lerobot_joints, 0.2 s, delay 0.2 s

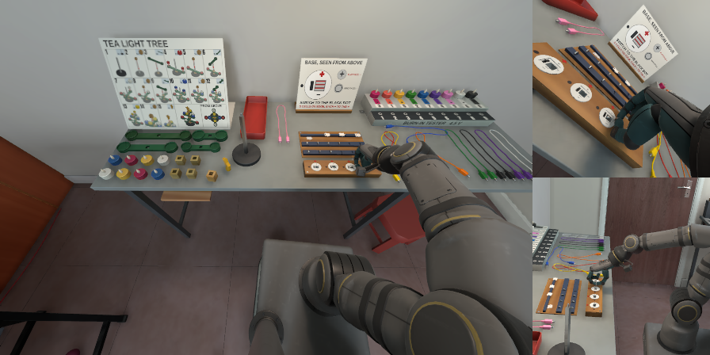R joints 2 -25 -21 135 20 30 -42, 388 -90 29, 11 0 -99, 99 5 11, 0, tips 14 32 90, 16 44 92, 6 37 56. Torso joints 240. Base. Camera 10 165 478, 56 5 -83, 9 -100 0
{"j1.pos": 2.4, "j2.pos": -24.6, "j3.pos": -21.3, "j4.pos": 135.5, "j5.pos": 20.2, "j6.pos": 30.0, "j7.pos": -42.0, "grip.pos": 0, "thumb_x.pos": 14.5, "thumb_y.pos": 32.2, "thumb_z.pos": 89.8, "index_x.pos": 15.9, "index_y.pos": 44.1, "index_z.pos": 91.8, "middle_x.pos": 5.7, "middle_y.pos": 37.0, "middle_z.pos": 56.4, "t1.pos": 240.0, "forward.pos": 0.0, "left.pos": 0.0, "turn_left.pos": 0.0}

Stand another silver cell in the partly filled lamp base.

{"j1.pos": 2.4, "j2.pos": -25.3, "j3.pos": -19.7, "j4.pos": 137.8, "j5.pos": 20.3, "j6.pos": 27.5, "j7.pos": -40.7, "grip.pos": 0, "thumb_x.pos": 14.7, "thumb_y.pos": 34.8, "thumb_z.pos": 88.7, "index_x.pos": 16.3, "index_y.pos": 41.4, "index_z.pos": 90.2, "middle_x.pos": 5.7, "middle_y.pos": 37.1, "middle_z.pos": 56.6, "t1.pos": 240.1, "forward.pos": 0.0, "left.pos": 0.1, "turn_left.pos": 0.0}
